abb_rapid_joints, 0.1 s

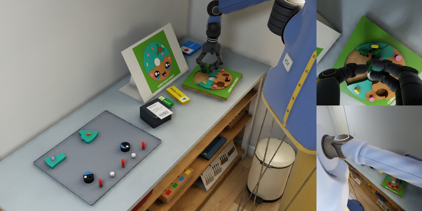R joints 96 128 -120 115 -68 -15 -94, 147 -787 68, 0 -2 -100, -98 18 -1, 8, tips 0 -17 159, 15 14 160, -15 12 160. Torso joints 854. Camera 851 950 1276, -18 -76 -63, -98 22 1
MoveAbsJ [96.4,127.6,-119.7,114.8,-68.4,-14.8,-94.0], vmax, fine, tool0;
g_MoveTo 7.7;
Set_thumb [0.0,-17.0,158.8];
Set_index [15.2,14.0,160.3];
Set_middle [-15.2,12.5,160.3];
Set_torso [854.2];

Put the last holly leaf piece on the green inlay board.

MoveAbsJ [96.4,127.7,-120.0,114.8,-67.9,-15.1,-94.0], vmax, fine, tool0;
g_MoveTo 0.0;
Set_thumb [0.0,-12.1,156.0];
Set_index [15.2,9.9,158.4];
Set_middle [-15.2,9.6,158.8];
